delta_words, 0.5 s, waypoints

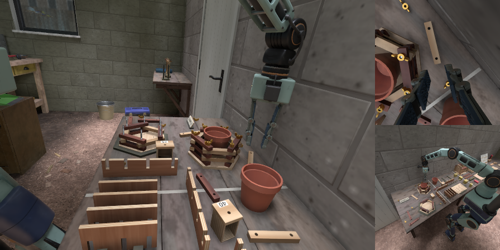R 227 230 489, -1 100 0, 95 1 -31, 30. Base. Camera 334, 3 38 92, 100 -8 0

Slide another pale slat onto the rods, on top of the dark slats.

R left 1 down 79 away 2 cw 2 tipright 1 B500500500
